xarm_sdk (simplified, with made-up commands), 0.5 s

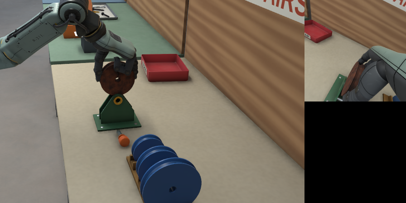R 538 -362 161, 9 21 -97, 92 -39 0, 58, tips 20 4 149, 20 110 151, 8 52 79, -13 49 71. Base. Camera -52 -1249 589, 57 69 -43, 78 -62 4
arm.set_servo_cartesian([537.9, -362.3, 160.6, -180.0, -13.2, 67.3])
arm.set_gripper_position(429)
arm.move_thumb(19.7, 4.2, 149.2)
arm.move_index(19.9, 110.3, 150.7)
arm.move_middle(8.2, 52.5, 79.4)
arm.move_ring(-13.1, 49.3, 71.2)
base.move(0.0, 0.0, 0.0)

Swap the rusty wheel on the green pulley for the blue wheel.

arm.set_servo_cartesian([538.2, -362.8, 193.5, -179.8, -13.4, 67.4])
arm.set_gripper_position(324)
arm.move_thumb(20.8, 31.5, 148.0)
arm.move_index(21.6, 83.3, 150.7)
arm.move_middle(8.2, 53.4, 76.4)
arm.move_ring(-14.2, 52.1, 67.6)
